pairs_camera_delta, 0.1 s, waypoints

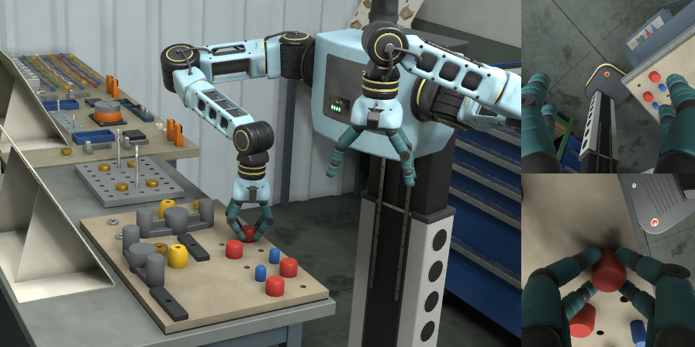R -27 130 1932, -5 94 34, 99 1 11, 13, tips 19 -14 130, 19 15 130, -19 16 130, -19 -16 130. L 188 -4 1474, -5 94 35, -97 -12 20, 112, tips 19 66 131, 19 -66 131, -19 -66 131, -19 66 131. Base. Camera 831, 5 -94 -35

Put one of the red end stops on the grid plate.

R: position x=+1 y=-20 z=-8 rotation rx=+0.2 ry=-0.2 rz=-0.5 grip=-13 thumb thumb_x=+0 thumb_y=+7 thumb_z=-3 index index_x=+0 index_y=-12 index_z=-5 middle middle_x=+0 middle_y=-14 middle_z=-6 ring ring_x=+0 ring_y=+14 ring_z=-6 | L: position x=+0 y=+0 z=+0 rotation rx=+0.1 ry=+0.6 rz=-0.2 | base forward=+1 left=+0 turn_left=+0.1
